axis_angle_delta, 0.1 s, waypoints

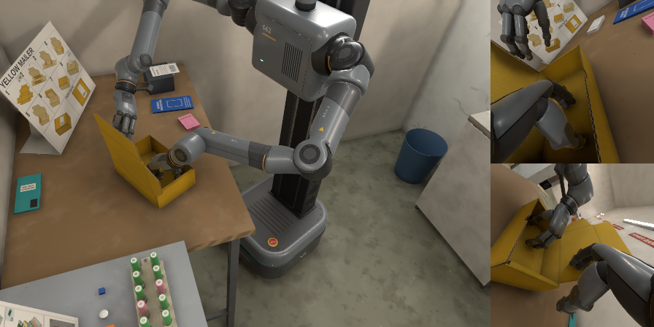R 591 -234 931, 57 7 -82, 25 93 26, 71, tips 17 3 124, 27 90 125, 6 92 125, -13 40 66. L 537 -75 818, 1 -1 -100, -43 90 -1, 60, tips 15 -8 123, 27 -84 125, 6 -84 124, -13 -40 65. Base. Camera 909 672 1743, -49 -49 -72, -75 66 5

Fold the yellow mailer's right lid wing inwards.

right position: -0.2 -2.5 1.3; rotation: -0.60 -0.42 0.68 16.5; gripper: 7.1; thumb: 0.0 0.0 0.0; index: 0.0 0.0 -0.1; middle: 0.0 -0.2 -0.1; ring: 0.0 0.0 0.0
left position: -0.2 0.3 -1.3; rotation: -0.69 -0.20 -0.69 0.8; gripper: 5.7; thumb: 0.1 -0.2 0.1; index: 0.0 0.1 0.0; middle: 0.0 0.0 0.1; ring: 0.0 0.0 -0.1
base: 0.0 0.0 0.0
